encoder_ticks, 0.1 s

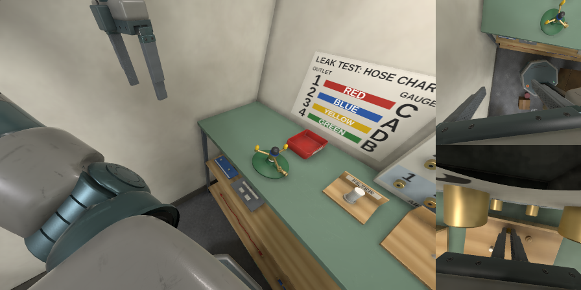R joints 86 62 -83 104 -91 93 -120, 574 -400 24, 0 1 -100, -31 -95 -1, 13. L joints 27 125 5 122 136 -98 29, 289 448 327, 0 0 -100, 0 -100 0, 128. Torso joints 580. Base. Camera 116 53 488, 55 46 -70, 64 -77 0
3029,2753,1099,3231,1016,3110,681,13,2352,3476,2099,3441,3593,928,2375,128,580,0,0,2048

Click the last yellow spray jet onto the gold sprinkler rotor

3030,2752,1099,3231,1017,3111,681,0,2352,3476,2099,3441,3593,928,2375,128,580,0,0,2048
